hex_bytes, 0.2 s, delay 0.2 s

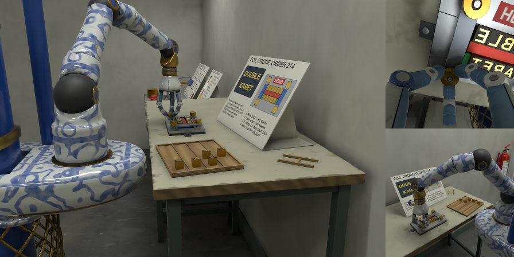R -94 310 1388, -1 100 0, -10 0 -100, 19, tips 0 -16 146, 14 8 146, -17 9 147. Base. Camera 359, 0 26 96, 100 2 0

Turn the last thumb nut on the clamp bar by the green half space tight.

7FB8018008008007ACDBE8007B181A86D81A82D78A83482E800800800
